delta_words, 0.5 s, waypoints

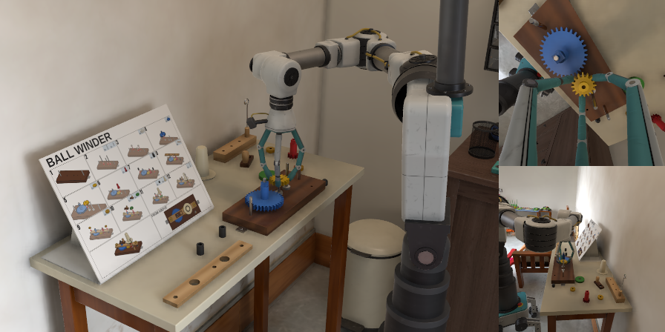R 87 795 1608, 0 100 0, 16 0 99, 43, tips 0 -25 199, 26 15 199, -25 15 199. Base. Camera 869, 0 43 90, 100 -1 0

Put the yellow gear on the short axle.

R down 12 tipaway 0 close 15t500502500i487496497m514497497 B500500500
